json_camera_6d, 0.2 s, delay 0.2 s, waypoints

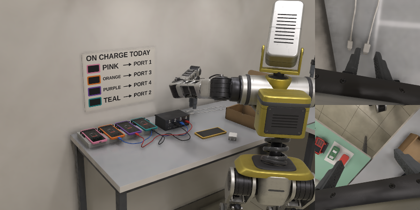R 788 -127 1539, -2 94 33, -99 -5 9, 110. L 208 5 1928, -2 94 34, 41 31 -86, 30. Base. Camera 1518, 2 -94 -33
{"right": {"position": [0.788, -0.127, 1.539], "rotation": [-0.100, 0.331, -0.938, -0.995, -0.051, 0.088], "gripper": 0.110}, "left": {"position": [0.208, 0.005, 1.928], "rotation": [0.911, -0.122, 0.395, 0.413, 0.313, -0.855], "gripper": 0.030}, "base": [0.000, 0.000, 0.000]}

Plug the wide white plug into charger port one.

{"right": {"position": [0.788, -0.127, 1.539], "rotation": [-0.100, 0.331, -0.938, -0.995, -0.050, 0.088], "gripper": 0.110}, "left": {"position": [0.207, 0.012, 1.932], "rotation": [0.907, -0.166, 0.388, 0.421, 0.309, -0.853], "gripper": 0.030}, "base": [0.000, 0.000, 0.000]}
